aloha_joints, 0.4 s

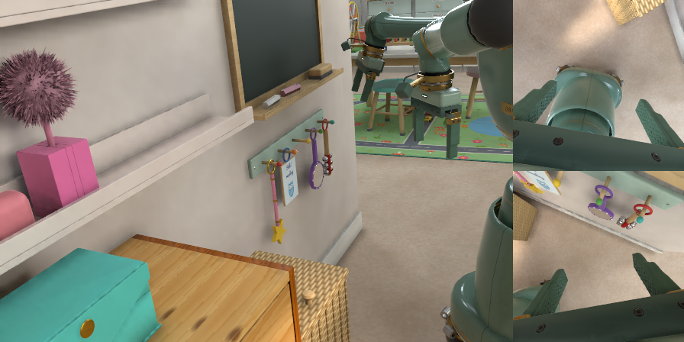R joints -38 31 56 120 82 -94 16, 233 -581 761, 29 -15 -95, -17 -98 10, 91. L joints 96 9 -108 117 102 -91 137, 338 -6 782, 0 0 -100, 0 -100 0, 110. Torso joints 235. Camera 923 891 1167, -20 -91 -37, -96 26 -12
[1.672, 0.163, -1.887, 2.036, 1.778, -1.581, 2.392, 1.00, -0.658, 0.545, 0.970, 2.087, 1.436, -1.640, 0.278, 0.83, 0.235]

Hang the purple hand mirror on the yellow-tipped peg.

[1.594, 0.283, -1.959, 2.093, 1.627, -1.541, 2.355, 1.00, -0.531, 0.306, 0.968, 2.141, 1.165, -1.372, 0.146, 0.75, 0.235]
